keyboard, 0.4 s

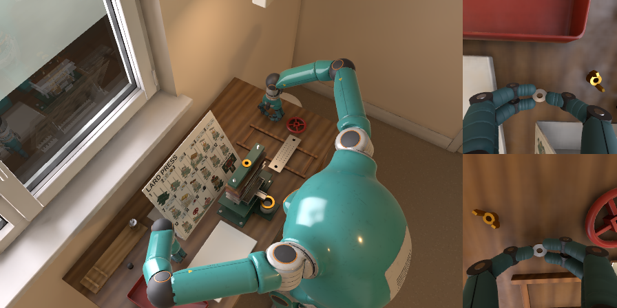R 161 1489 1172, 0 100 0, 84 0 -54, 13, tips 0 -17 129, 12 12 130, -12 14 131. L -241 1490 523, 0 100 -1, -84 0 55, 13, tips 0 16 129, 12 -14 131, -12 -14 131. Base. Camera 1511, -1 84 55, 100 1 0

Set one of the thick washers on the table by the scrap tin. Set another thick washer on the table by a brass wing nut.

R> d1 f20 k1 x13 L> a1 f20 i1 e1 j1 x13
